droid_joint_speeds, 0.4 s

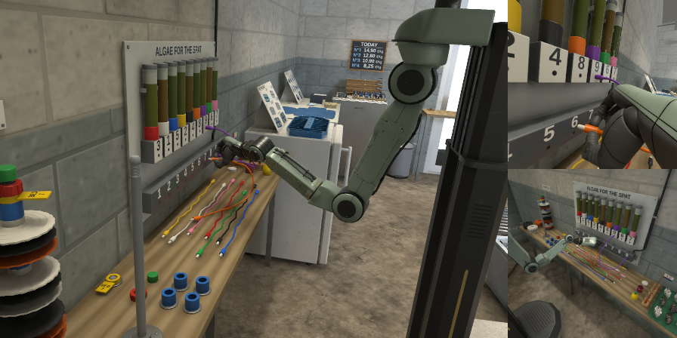R joints 14 12 106 -32 -53 62, 710 -231 936, 66 -14 -74, 32 -84 44, 1, tips 22 42 128, 25 70 130, 8 54 76, -14 52 67. Torso joints 593. Camera 252 1183 1400, 20 -93 -31, -97 -23 5

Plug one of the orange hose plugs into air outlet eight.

[0.06, 0.20, -0.61, -0.70, 0.02, 0.61, 1.00, 0.000, 0.000, 0.000, 0.000, 0.000, 0.000, 0.000, 0.000, 0.000, 0.000, 0.000, 0.000, 0.000]
